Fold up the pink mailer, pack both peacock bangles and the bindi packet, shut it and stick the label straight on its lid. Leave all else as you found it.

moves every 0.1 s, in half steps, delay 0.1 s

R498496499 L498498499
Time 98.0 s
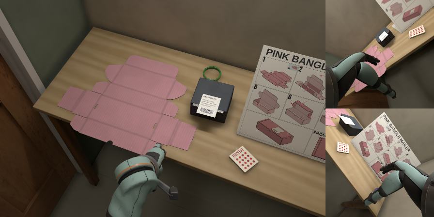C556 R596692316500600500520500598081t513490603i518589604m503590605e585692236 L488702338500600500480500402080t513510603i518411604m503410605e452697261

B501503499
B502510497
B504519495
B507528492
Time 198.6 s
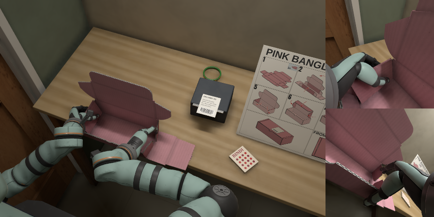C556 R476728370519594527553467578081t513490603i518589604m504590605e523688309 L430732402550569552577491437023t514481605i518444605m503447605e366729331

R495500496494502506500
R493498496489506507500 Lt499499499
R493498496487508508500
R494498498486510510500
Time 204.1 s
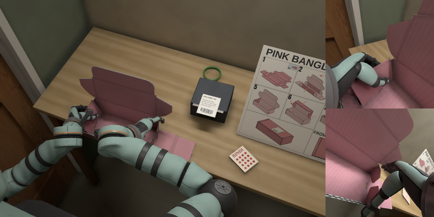C556 R478723375509599512562485577081t511475596i519599600m504605601e523686312 L430731402550569552577491437023t513481605i518444606m503446605e366729331

Lt500498500i499501500
R499496497498500499500
R501490503489498509500
R504486508480498516500 Li500501499
R503494505485498512500
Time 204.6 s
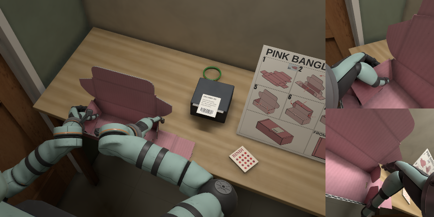C556 R478722375505600506562492578081t511475596i519599599m504605601e523684312 L430731402551569552577491437023t513481605i517444606m503446605e366729331

R499502502
R498506499 Lt500499499i501501499
R499508497
Lm501500500
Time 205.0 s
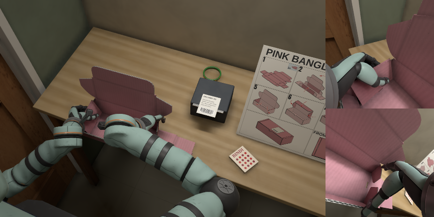C556 R478723376501600501562498579081t511475596i519600599m504605601e523684312 L430731402550569552577491437023t513481605i517444605m503446605e366729331

Ri500506496
Ri500506496 Li500500501
Ri500506496 Lt499498500i500498501
R498498499 Lt499495499i500501500m500501499
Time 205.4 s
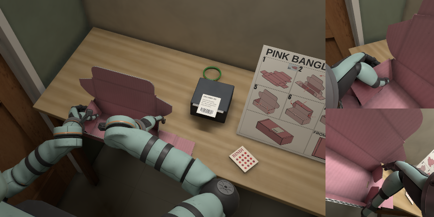C556 R478724376501600502562498579081t511475596i519603597m504605601e523684312 L430731402550569552577491437024t514481604i518443605m504446605e366729331

R497500497t499500500i500499500 Li500501500
R497502497t497501500 Lt500496500m500502500
R497502497t496501500i500498502 Lm500502500
R497502495i501500500
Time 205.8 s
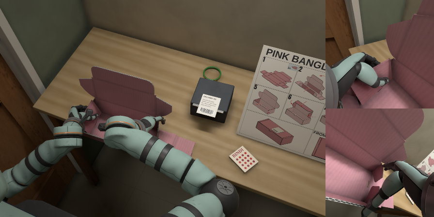C556 R478724376501600502562498579081t510475596i519604597m504605601e523685312 L430731402550569552577491437022t513480604i518443605m504446605e366729331

R497504495501500498500t497501500i501500499
R499504496t501500500i501496502 Lt500498500
R497502495503500499500t503499500i500492505
R496502492t500499499i500494504 Lt500499500
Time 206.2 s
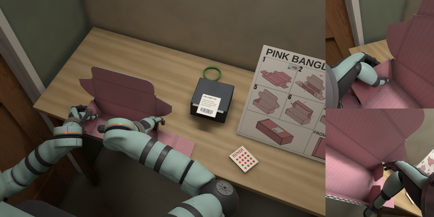C556 R478725375502600503562496579081t507476596i520606595m504605601e523685311 L430731402550569552577491437022t513479605i518443605m504446605e366729331

R496504492501500498500t498501500 Li500500499
R497502495501500498500t498500500i499494504
Rt502500500i499494503
Rt504499500i499494503 Li500500501
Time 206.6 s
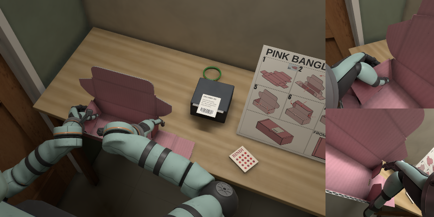C556 R478726374504600504562494579081t506476596i519600599m504605601e523686311 L430731402550569552577491437023t513480605i518443605m504446605e366729331

Rt500499499i500498501 Lm500501500
Rt501499500
Rt502499500i502504498
R496498499t503499500i502507496e484542486
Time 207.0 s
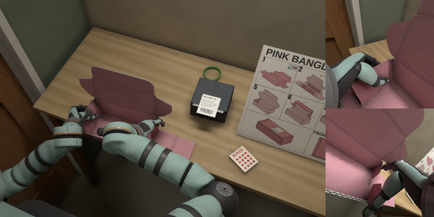C556 R478726374504600504562494579081t509476597i519597600m504605601e523686311 L430731402550569552577491437023t513480605i518442606m504446606e366729331

Rt500499499i503509495e466584470
Rt500499499i502508495e451594464
R499496497503500499500e440590465
Rt501500500i499500500e431582466
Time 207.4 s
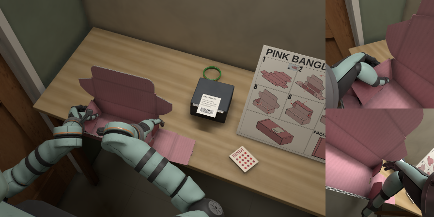C556 R478726374503600504561495579081t510475596i521606595m504605601e516700306 L430731402550569552577491437023t514480605i518442606m504446606e366729331

Ri498495503e431568473
R501500498i498493504e457538483
Ri498491505e485512495
R499498497i499495503
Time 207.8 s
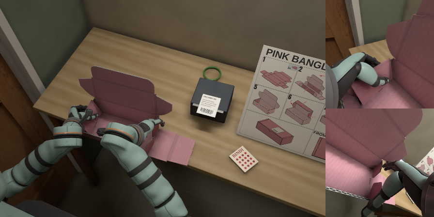C556 R478726374503600505562494579081t511475596i519602598m504605601e504714300 L429731402551569552577491437023t514480605i518442606m504446606e366729331

Ri501500500
Ri501504498
R498488499t502516508i499487506m500484504
R498470499t502520509i499483507m500482504
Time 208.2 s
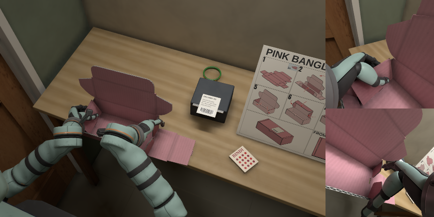C556 R478725374504600505562494579081t511478598i518599600m504601603e503715300 L430731402550569552577491437023t514480605i518442606m504446606e366729331

R503460499503498505500t501524508i499480507m500484503
R509468497511496518500t501526506i500482504m500489502e529490489
R515476494516494528500t501525503i500487502m500490501e550486470
R515480494519492532500t500492498i500511497m500501499e549490462
